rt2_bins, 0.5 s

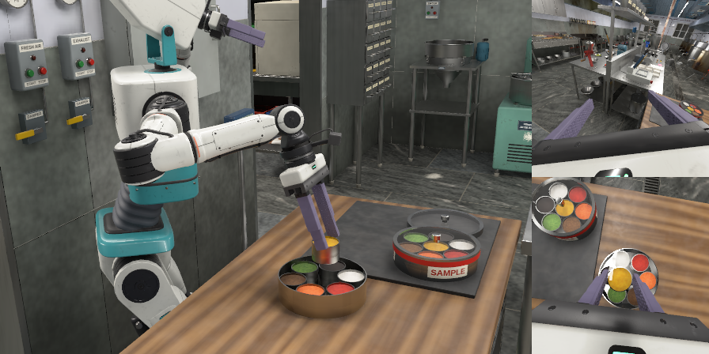R 313 -592 122, 25 -23 -94, -68 -73 0, 57. L 415 231 454, 87 -34 -35, -26 -93 27, 128. Base. Camera -122 -1672 637, 26 91 -31, 96 -28 -3

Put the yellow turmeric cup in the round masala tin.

0 116 113 120 127 128 120 162 128 128 128 128 128 128 0 128 128 128
